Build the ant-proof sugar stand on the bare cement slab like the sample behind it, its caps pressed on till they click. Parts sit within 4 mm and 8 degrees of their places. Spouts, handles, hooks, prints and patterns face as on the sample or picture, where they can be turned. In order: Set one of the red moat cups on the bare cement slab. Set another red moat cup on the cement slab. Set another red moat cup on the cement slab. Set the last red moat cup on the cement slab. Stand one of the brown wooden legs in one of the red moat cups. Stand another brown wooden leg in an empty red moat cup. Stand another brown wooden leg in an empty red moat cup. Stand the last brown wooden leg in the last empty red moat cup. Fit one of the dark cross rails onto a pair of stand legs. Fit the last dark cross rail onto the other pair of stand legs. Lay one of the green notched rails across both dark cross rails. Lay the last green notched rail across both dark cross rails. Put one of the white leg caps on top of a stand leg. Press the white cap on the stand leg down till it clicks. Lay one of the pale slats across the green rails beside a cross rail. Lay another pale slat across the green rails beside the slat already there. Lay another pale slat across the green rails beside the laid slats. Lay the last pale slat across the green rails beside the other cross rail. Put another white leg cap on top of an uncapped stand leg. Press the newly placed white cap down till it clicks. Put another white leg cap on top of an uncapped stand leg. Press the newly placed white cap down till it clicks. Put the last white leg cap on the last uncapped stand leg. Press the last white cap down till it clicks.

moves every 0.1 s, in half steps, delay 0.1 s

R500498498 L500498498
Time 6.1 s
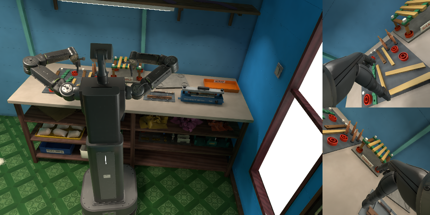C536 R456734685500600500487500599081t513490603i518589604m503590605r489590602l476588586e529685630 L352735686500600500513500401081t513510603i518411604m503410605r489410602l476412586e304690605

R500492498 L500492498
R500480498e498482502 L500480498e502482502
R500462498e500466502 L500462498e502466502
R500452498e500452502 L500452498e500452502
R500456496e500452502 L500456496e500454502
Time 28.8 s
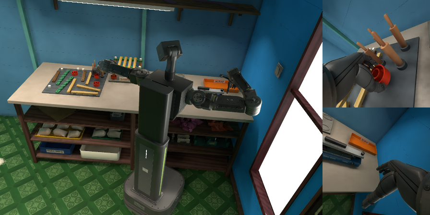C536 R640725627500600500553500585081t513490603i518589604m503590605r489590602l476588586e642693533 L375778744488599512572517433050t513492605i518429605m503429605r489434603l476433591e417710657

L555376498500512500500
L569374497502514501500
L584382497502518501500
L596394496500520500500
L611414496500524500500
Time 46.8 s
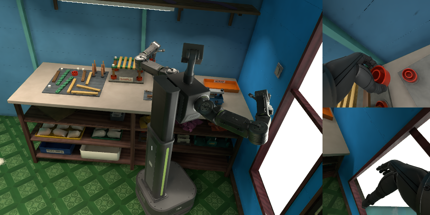C536 R675725557500600500589500546081t513490603i518589604m503590605r489590602l476588586e630693475 L501746770499600500527500404049t512494604i518433605m503432605r489438602l477437592e477707679

L607546518500514498500
L615550519500516498500
L617550519500516498500
L617548519502516500500
L617548521502516500500
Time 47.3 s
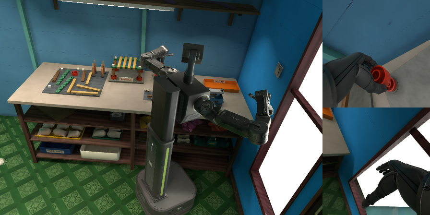C536 R675725557500600500589500546081t513490603i518589604m503590605r489590602l476588586e630693475 L522756774500600500518500402049t512494604i518433605m503432605r489438602l477437592e485706687

L617550521502518500500
L617550521500518498500
L619550518500516498500
L619548518500516500500
L615548519502514500500
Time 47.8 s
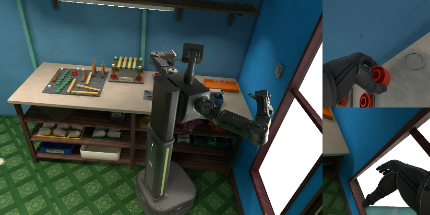C536 R675725557500600500589500546081t513490603i518589604m503590605r489590602l476588586e630693475 L547767779500600499505499400049t512494604i518433605m503432605r489438602l477437592e503707697

L607548518502514500500
L586546514502510498500e595518517
L566540510502508498500
L541532505
L522526501
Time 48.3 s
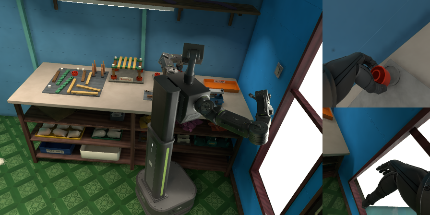C536 R675725557500600500589500546081t513490603i518589604m503590605r489590602l476588586e630693474 L569778783500600500496500400049t512494604i518433605m503432605r489438602l477437592e526711702

L508516499
L504506500
hold
Lt501487500m501504500
hold
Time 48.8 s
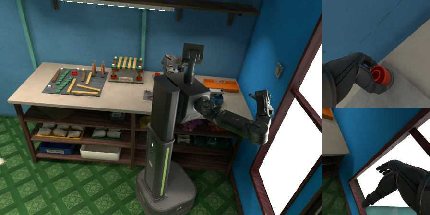C536 R675725557500600500589500546081t513490603i518589604m503590605r489590602l476588586e630693474 L571781783501600500496500400049t512494604i518433605m503432605r489438602l477437592e528712702

hold
hold
hold
L496496498
hold
hold
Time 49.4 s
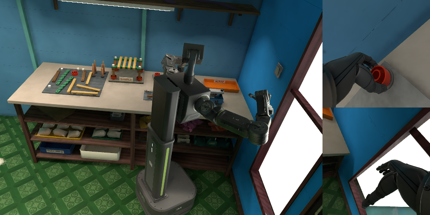C536 R675725557500600500589500546081t513490603i518589604m503590605r489590602l476588586e630693474 L571781784501600500496500400049t512494605i518433605m504432606r489438602l477437592e528712702

hold
L500498496
hold
hold
L500500502500500498500
L500502504502500496500
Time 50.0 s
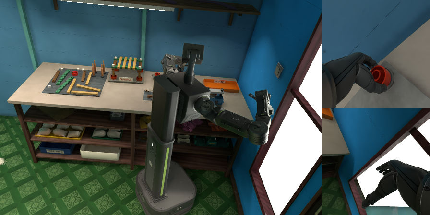C536 R675725557500600500589500546081t513490603i518589604m503590605r489590602l476588586e630693474 L571781783501600500496500400049t512494605i518433605m504432606r489438602l477437592e528712702

hold
L500504500
L498506498500500498500
L498510498
L498510498
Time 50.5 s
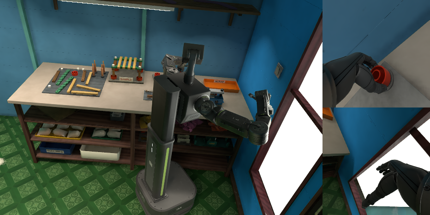C536 R675725557500600500589500546081t513490603i518589604m503590605r489590602l476588586e630693474 L571782784503600501496501400049t512494605i518433605m504432606r489438602l477437592e528713702

L500508498m500505499r500500501
hold
hold
Lr500502499
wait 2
L500500498t500494500i500504500m500502500r501500500
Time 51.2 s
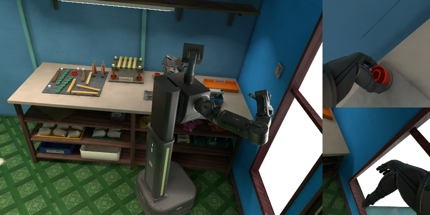C536 R675725557500600500589500546081t513490603i518589604m503590605r489590602l476588586e630693474 L571784784503600500496500400049t513495605i518433605m503432605r489439602l477437592e529714702

Lt500499500i500499500m500500501r500499501
Lt500501500m500499500r500498501l500499500
L498498498t500501500i500498500m500498500r500498500l500498500
L498492498t500502500i500498500m500498499r500497500l500497500
L498484498t500503500i500497500m500497500r500497500l500496500
L498470496t500508500i500490500m500490500r500488500l500487499
L500456496t500510500i500487500m500487500r500481499l500482496
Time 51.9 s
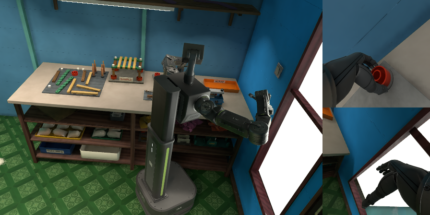C536 R675725557500600500589500546081t513490603i518589604m503590605r489590602l476588586e630693475 L571782784503600500496500400059t513499605i518428606m503427606r489433603l476431592e528713702

L497440492t500507500i500489500r500484499
L497426490t500502500r500490499
L496404486
L496388482
L494384481
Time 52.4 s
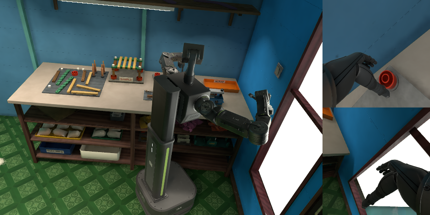C536 R675725557500600500589500546081t513490603i518589604m503590605r489590602l476588586e630693474 L571766782503600500496501400076t513505605i518417605m503417605r489416602l477418589e521707702

L494390481
L494406483
L496424486
L497452490
hold
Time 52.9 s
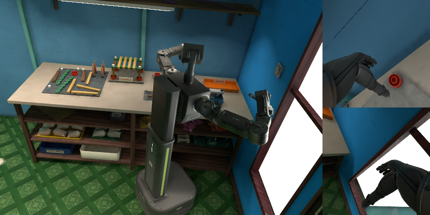C536 R675725557500600500589500546081t513490603i518589604m503590605r489590602l476588586e630693475 L570748780503600501496501400076t513505605i518417605m503417605r489416602l477418589e516704701

hold
hold
hold
B498501500
B494504502
B487509503
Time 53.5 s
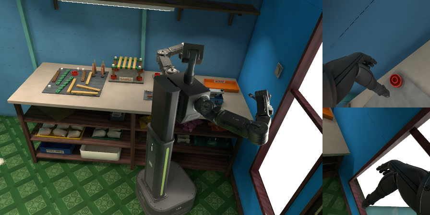C536 R675726557500600500588500547081t513490603i518589604m503590605r489590602l476588586e629693475 L569746779503600500496500400076t513505605i518417605m503417605r489416602l477417589e514703701

B479515505
B472520507
B466524509
B460527510
B455530511
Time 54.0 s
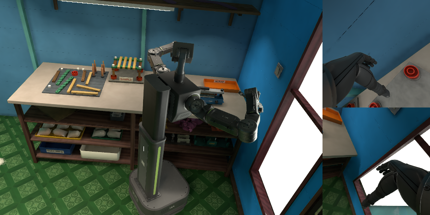C536 R658725562500600500587500549081t513490603i518589604m503590605r489590602l476588586e617693478 L547746782503600500498500400076t513505605i518417605m503417605r489416602l477417589e497703702

B451533512
B447536512
B444538513
B443539514
B442539515
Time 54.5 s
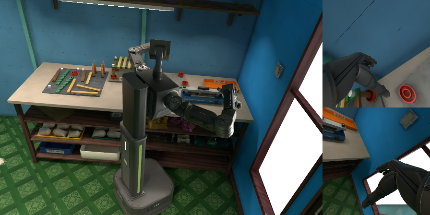C536 R620725572500600500585500553081t513490603i518589604m503590605r489590602l476588586e582693486 L498746786503600501503500400076t513505605i518417605m503417605r489416602l477417589e450703703

B442539514
B443539514
B445538513
B447535513
B451533512
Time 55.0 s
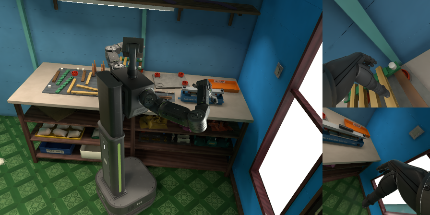C536 R583725580500600500582500557081t513490603i518589604m503590605r489590602l476588586e550693492 L451747787503600501509500400076t513505605i518417605m503417605r489416602l477417589e407703702

B456530511
B461527510
B466523508
B473519506
B480514505
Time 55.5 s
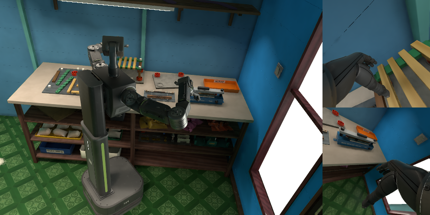C536 R560725584500600500580500560081t513490603i518589604m503590605r489590602l476588586e531693495 L421747786503600501512500401076t513505605i518417605m503417605r489416602l477417589e382703700

B487509504
hold
hold
hold
hold
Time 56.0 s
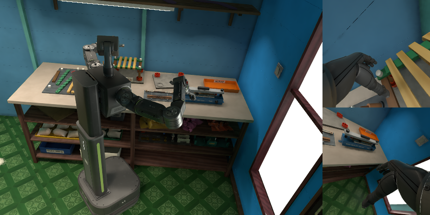C536 R556725584500600500579500561081t513490603i518589604m503590605r489590602l476588586e525693496 L414746786503600501513500401076t513505605i518417605m503417605r489416602l477417589e373703699

hold
hold
hold
hold
hold
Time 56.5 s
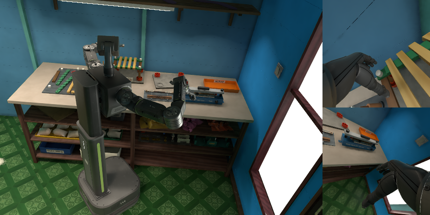C536 R555725584500600500579500561081t513490603i518589604m503590605r489590602l476588586e525693496 L414746786503600501513500401076t513505605i518417605m503417605r489416602l477417589e373703699

hold
hold
L476498491500498500500
L451500485500494500500
L423500478500490500500
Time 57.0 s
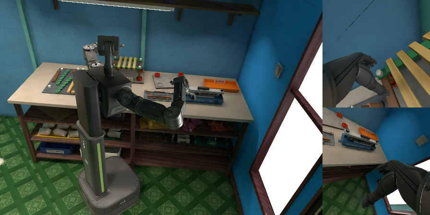C536 R555725584500600500579500561081t513490603i518589604m503590605r489590602l476588586e525693496 L412746786503600501513500401076t513505605i518417605m503417605r489416602l477417589e372703699

L405502473500486500500
L386506468500484500500
L374508465500480502500
L366510463498478502500
L364512462498478502500
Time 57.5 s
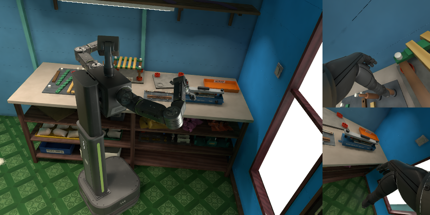C536 R555725584500600500579500561081t513490603i518589604m503590605r489590602l476588586e525693496 L387748779502600501526501403076t513505605i518417605m503417605r489416602l477417589e355705689

L362512462498476502500e441510447
L364514462500476502500e445514447
L364518462500476502500
L366526463500476500500
L370540465498478502500
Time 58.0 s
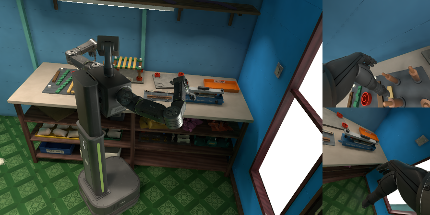C536 R555725584500600500579500561081t513490603i518589604m503590605r489590602l476588586e525693496 L361751772501600501541500409076t513505605i518417605m503417605r489416602l477417589e345707680

L374552465498478502500
L380564467500480502500e476514467
L384570468500482502500
L388576468500484500500
L394576468500484502500
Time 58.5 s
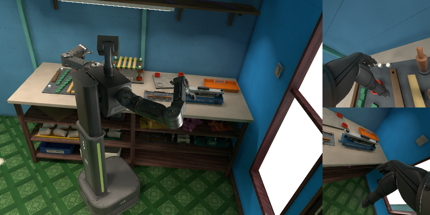C536 R555725584500600500579500561081t513490603i518589604m503590605r489590602l476588586e525693496 L335764766500600500554500416076t513505605i518417605m503417605r489416602l477417589e339709672

L411568473500486502500
L433556480
L457544488500494500500
L474534493
L488520495
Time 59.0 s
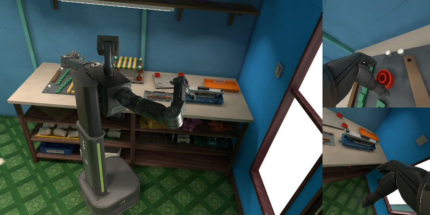C536 R555725584500600500579500561081t513490603i518589604m503590605r489590602l476588586e525693496 L319778761500600500560500420076t513505605i518417605m503417605r489416602l477417589e338713670

hold
hold
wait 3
L500500498
hold
L502500498
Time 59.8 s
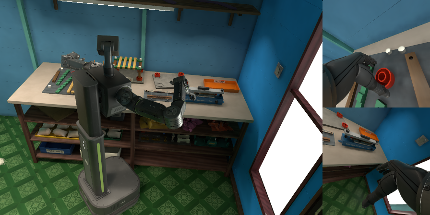C536 R555725584500600500579500561081t513490603i518589604m503590605r489590602l476588586e525693496 L318780761500600500561500420076t513505605i518417605m503417605r489416602l477417589e338713671

hold
hold
hold
L500516498t500498500i499502500m500502500r500503500l500503501
L498532498502500500500t500496500i499505500m500505500r500506500l500505502
L498538498l500505502
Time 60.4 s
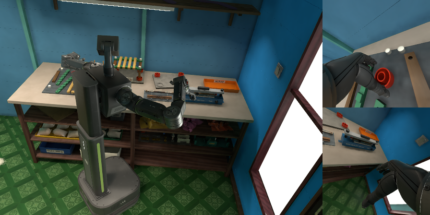C536 R555725584500600500579500561081t513490603i518589604m503590605r489590602l476588586e525693496 L318780761500600500561500420075t513505605i518417606m503417605r489417602l477418589e339713671

L498530498t500497500i500504500m500505500r500506500l500506501
L500518498t500497500i500504500m500505500r500506500l500505500
Lt500497500i500504500m500505500r500505500l499504500
Lt500497500i500504500m500505500r500505500l499500499
Lt500497500i500504500m500505500r500505500l499498499
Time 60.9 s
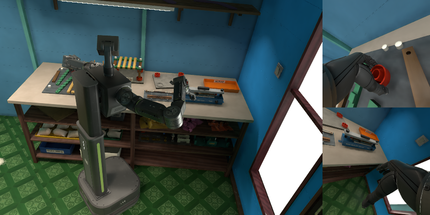C536 R555725584500600500579500561081t513490603i518589604m503590605r489590602l476588586e525693496 L318786761500600501561500420061t513499605i517425606m503425605r489427602l478432593e340714673

Lt500497500i500504500m500505500r500505500l499497498
Li500504500m500505500r500505500l499497498
Lt500497500i500504500m500505500r500505500l499495498
Li500504500m500505500r500505500l499493498
Lt500502500i500504500m500500499r500505500
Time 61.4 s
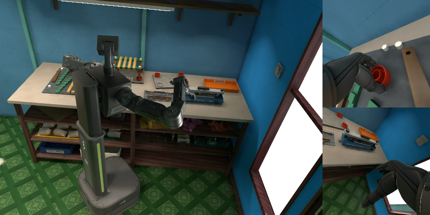C536 R555725584500600500579500561081t513490603i518589604m503590605r489590602l476588586e525693496 L318786761500600501561500420052t513496605i517431606m503432606r489434602l477431593e340714673

Li500505500m500499500r500505500
Lt499500500i501500500m500501500r500502500
Lt500493500i500501500m500503500
Lt500488500i500502500m500504500
Lt501486499i500505499m500504499
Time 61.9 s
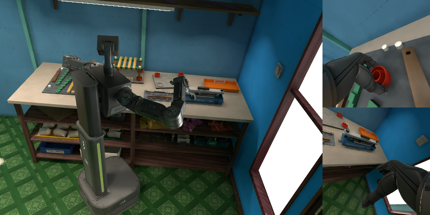C536 R555725584500600500579500561081t513490603i518589604m503590605r489590602l476588586e525693496 L318786761500600500561500420052t513497605i518433606m503433605r489438602l477428593e340714673

L500488496t501488500i500506499
L504472496i500508499m500506499r500501500
L514452495500502500500
L528436494500504500500t500488499e481488477
L551422491500508500500i499506499e478484471
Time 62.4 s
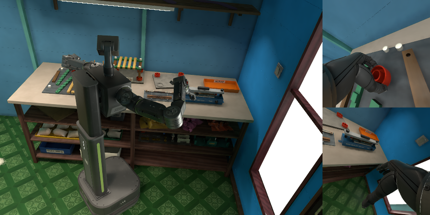C536 R555725585500600500579500561081t513490603i518589604m503590605r489590602l476588586e525693496 L319783761500600500560500420049t513495605i518433605m503433605r489439602l477428592e339713671

L573412488500512500500e478482469
L591408485500516500500e480478469
L601406484500518500500e485482477
L605406484500518500500
L607408484500518500500
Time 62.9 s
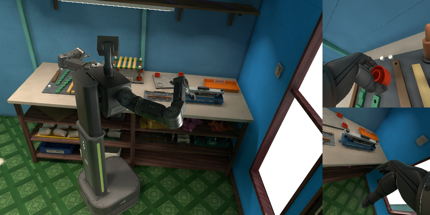C536 R555725584500600500579500561081t513490603i518589604m503590605r489590602l476588586e525693496 L336763759500600501552501415049t513495604i517433605m503433605r489439602l477427592e334709664

L611416482500520500500
L617430482500524500500
Re500500500 L625446481500526498500e509472517
L631464479498526498500e517462527
L637478480498528498500e520470533
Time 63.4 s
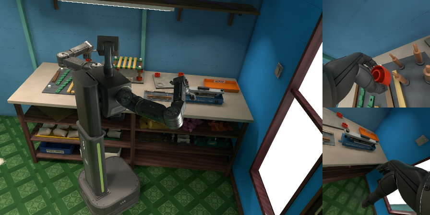C536 R555725584500600500579500561081t513490603i518589604m503590605r489590602l476588586e525693496 L361748756499600501538502408049t513495604i517433605m503433605r489439602l477427592e335704666

L639484478498530500500e524472535
L639486480500530500500e530478542
L639486478500530498500e534490546
L639486478498530498500
L637488478498532498500
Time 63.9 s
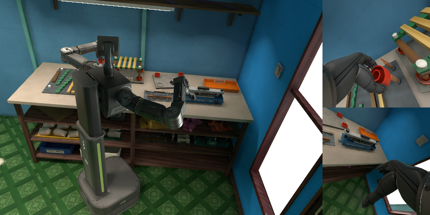C536 R555725584500600500579500561081t513490603i518589604m503590605r489590602l476588586e525693496 L387745752499600501520501402049t513495604i517433605m503433605r489439602l477426592e340700673

L637492480500532498500
L637494480500532498500
L637496478500532498500
L637498478500530500500
L637498480500530500500
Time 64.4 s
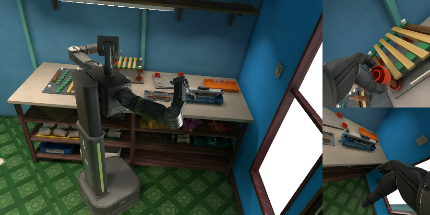C536 R555725584500600500579500561081t513490603i518589604m503590605r489590602l476588586e525693496 L417743748500600500497500400049t513495604i517433605m503433605r489439602l477426592e351702685

L637498480500530500500
L637498480500532498500
L637500478500532498500e589512549
L637500478500530498500e596506545
L637498478502530498500e602506538
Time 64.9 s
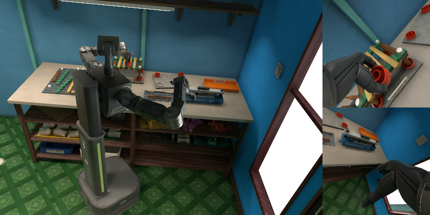C536 R555725584500600500579500561081t513490603i518589604m503590605r489590602l476588586e525693496 L447743744500600500474500403049t513495604i517433605m503433605r489439602l477426592e368706697

L637498480502530498500
L635500479502530500500
L631516479500528500500
L623540481500524500500
L613564482500522498500
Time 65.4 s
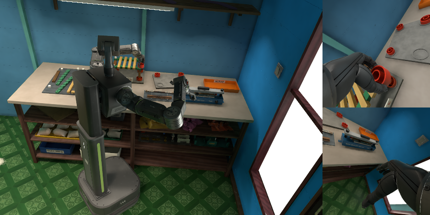C536 R555725584500600500579500561081t513490603i518589604m503590605r489590602l476588586e524693496 L476744740500600500454500411049t513495604i517433605m503433605r489439602l477426592e391708704

L607580484500520498500
L603588484502520498500t499488500m501506499
L601592486502518498500
L599592485502518498500
L597592485500516498500
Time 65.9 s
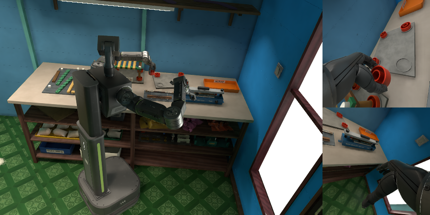C536 R555725584500600500579500561081t513490603i518589604m503590605r489590602l476588586e524693496 L500760737500600500441500419049t513495605i517433605m503433605r489439602l477426592e411715703

L585584487500514498500
L565574490502510498500
L542558492502508498500
L524546495
L510530499
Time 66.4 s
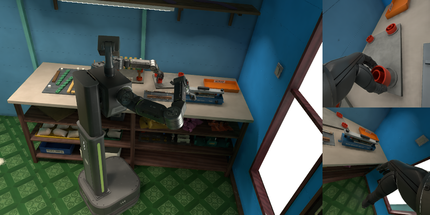C536 R555725584500600500579500561081t513490603i518589604m503590605r489590602l476588586e524693496 L518778734500600500433500426049t512495605i517433605m504433605r489439602l477426592e430724697

L502518500
hold
hold
hold
hold
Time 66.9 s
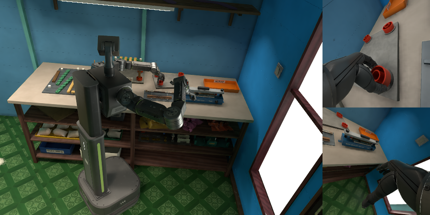C536 R555725584500600500579500561081t513490603i518589604m503590605r489590602l476588586e524693496 L519781734501600500432501426049t512495605i517433605m504433605r489439602l477426592e431725696

hold
L496498500
L496498502t501487500i500506500
hold
L496498500
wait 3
L500500502
L500502504502500502500
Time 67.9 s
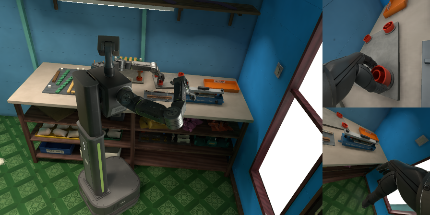C536 R555725584500600500579500561081t513490603i518589604m503590605r489590602l476588586e524693496 L519781734501600500432501426049t513495605i518433606m504433605r489439602l477426592e430725696

hold
L498504502
L498506500
L498510500
L498510500
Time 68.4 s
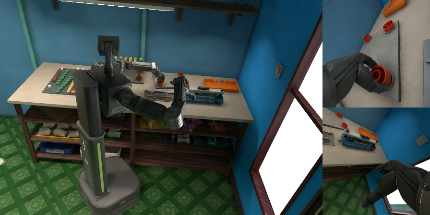C536 R555725584500600500579500561081t513490603i518589604m503590605r489590602l476588586e524693496 L519782735499600501432500426049t513495605i518433606m504433605r489439602l477426592e431725696

L498510498
hold
hold
hold
hold
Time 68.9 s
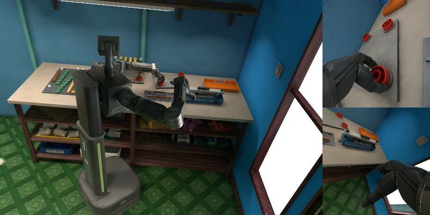C536 R555725584500600500579500561081t513490603i518589604m503590605r489590602l476588586e524693496 L519784735500600501432501426052t513497605i518433606m504433605r489439602l477425592e432726695

L498500500t501494500i500503500m500503499l500499500
Lt500501500i500501500m500501500l500499500
Li500499500m500499500r500499500
L498498500t500501500i500498500m500498500r500498500l500499499
L498492500t500501500i500497500m500497500r500497500l500498499
L498486500t500502500i500497500m500497500r500496500l500497499
L496478500t500505500i500491500m500491500r500490500l500493498
L496472498t500504500r500486500l500494498
L498468498t499501500l500497499
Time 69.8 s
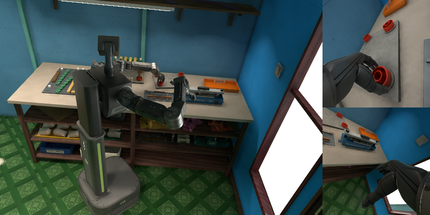C536 R555725584500600500579500561081t513490603i518589604m503590605r489590602l476588586e524693496 L519782735499600501432501426062t513500605i518426606m503426606r489431602l477423591e432726695

L498470500t499498500
L498478500
hold
Lt500499500
hold
